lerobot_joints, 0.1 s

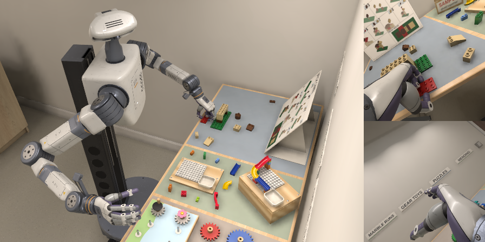R joints -61 17 66 123 7 25 130, 253 -555 328, 93 35 9, 30 -87 39, 96, tips 15 -12 123, 21 106 124, 4 106 125, -13 107 122, -28 104 102. L joints -10 56 -20 124 38 -50 25, 399 243 -5, -5 -13 -99, -95 32 0, 18, tips 17 -22 106, 17 -67 107, 6 -44 75, -10 -40 66, -21 -39 59. Torso joints 672. Base. Camera 529 -1186 1206, -14 75 -64, 99 15 -4
{"right_j1.pos": -61.3, "right_j2.pos": 16.6, "right_j3.pos": 65.5, "right_j4.pos": 123.0, "right_j5.pos": 6.6, "right_j6.pos": 24.9, "right_j7.pos": 130.2, "right_grip.pos": 100, "right_thumb_x.pos": 14.9, "right_thumb_y.pos": -12.0, "right_thumb_z.pos": 123.1, "right_index_x.pos": 21.1, "right_index_y.pos": 105.6, "right_index_z.pos": 124.2, "right_middle_x.pos": 3.9, "right_middle_y.pos": 106.3, "right_middle_z.pos": 125.3, "right_ring_x.pos": -12.5, "right_ring_y.pos": 106.7, "right_ring_z.pos": 121.6, "right_little_x.pos": -28.1, "right_little_y.pos": 104.4, "right_little_z.pos": 102.2, "left_j1.pos": -9.6, "left_j2.pos": 56.1, "left_j3.pos": -19.7, "left_j4.pos": 124.1, "left_j5.pos": 38.4, "left_j6.pos": -50.2, "left_j7.pos": 25.4, "left_grip.pos": 19, "left_thumb_x.pos": 17.0, "left_thumb_y.pos": -22.2, "left_thumb_z.pos": 106.2, "left_index_x.pos": 17.3, "left_index_y.pos": -66.6, "left_index_z.pos": 107.5, "left_middle_x.pos": 6.3, "left_middle_y.pos": -43.9, "left_middle_z.pos": 74.6, "left_ring_x.pos": -9.9, "left_ring_y.pos": -40.0, "left_ring_z.pos": 65.8, "left_little_x.pos": -21.1, "left_little_y.pos": -39.4, "left_little_z.pos": 59.3, "t1.pos": 671.7, "forward.pos": 0.0, "left.pos": 0.0, "turn_left.pos": 0.0}

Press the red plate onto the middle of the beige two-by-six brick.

{"right_j1.pos": -61.3, "right_j2.pos": 16.6, "right_j3.pos": 65.5, "right_j4.pos": 123.1, "right_j5.pos": 6.6, "right_j6.pos": 24.8, "right_j7.pos": 130.2, "right_grip.pos": 100, "right_thumb_x.pos": 14.9, "right_thumb_y.pos": -12.0, "right_thumb_z.pos": 123.1, "right_index_x.pos": 21.1, "right_index_y.pos": 105.6, "right_index_z.pos": 124.3, "right_middle_x.pos": 3.9, "right_middle_y.pos": 106.3, "right_middle_z.pos": 125.3, "right_ring_x.pos": -12.6, "right_ring_y.pos": 106.7, "right_ring_z.pos": 121.6, "right_little_x.pos": -28.1, "right_little_y.pos": 104.3, "right_little_z.pos": 102.2, "left_j1.pos": -9.6, "left_j2.pos": 56.0, "left_j3.pos": -19.7, "left_j4.pos": 123.9, "left_j5.pos": 38.3, "left_j6.pos": -50.0, "left_j7.pos": 25.3, "left_grip.pos": 15, "left_thumb_x.pos": 17.0, "left_thumb_y.pos": -25.6, "left_thumb_z.pos": 105.2, "left_index_x.pos": 18.3, "left_index_y.pos": -63.2, "left_index_z.pos": 106.6, "left_middle_x.pos": 6.6, "left_middle_y.pos": -44.0, "left_middle_z.pos": 74.3, "left_ring_x.pos": -9.8, "left_ring_y.pos": -40.2, "left_ring_z.pos": 66.4, "left_little_x.pos": -20.8, "left_little_y.pos": -39.4, "left_little_z.pos": 59.3, "t1.pos": 671.5, "forward.pos": 0.0, "left.pos": 0.0, "turn_left.pos": 0.0}
